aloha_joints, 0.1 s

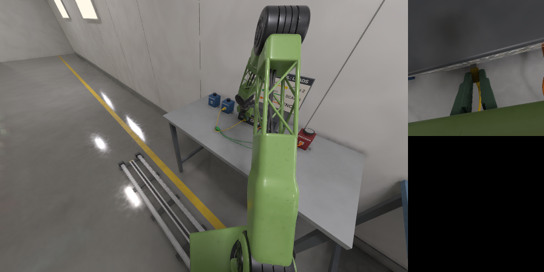R joints 13 39 107 -44 21 78, 869 -249 45, 25 -32 -91, -79 -62 0, 15. Torso joints 575. Base. Head -7 41. Camera 24 185 654, 75 -9 -66, -12 -99 0
[0.227, 0.673, 1.859, -0.770, 0.374, 1.370, 0.14, 0.575, 0.000, 0.000, 0.000, -0.121, 0.721]

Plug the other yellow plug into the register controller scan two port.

[0.232, 0.679, 1.847, -0.760, 0.377, 1.354, 0.07, 0.575, 0.000, 0.000, 0.000, -0.122, 0.721]
